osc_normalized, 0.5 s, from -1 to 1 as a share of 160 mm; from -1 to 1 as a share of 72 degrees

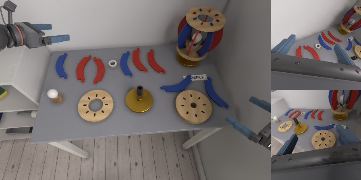R 644 -304 244, 56 76 -33, 81 -59 1, 110. L 713 410 294, 83 -33 -45, -33 -94 8, 110. Base. Camera 348 -47 697, 48 17 -86, 34 -94 0

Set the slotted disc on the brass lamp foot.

[-0.028, 0.010, 0.021, 0.000, 0.000, 0.000, -1.00, -0.027, 0.012, 0.013, 0.000, -0.002, 0.000, -1.00, -0.341, 0.295, -0.158]
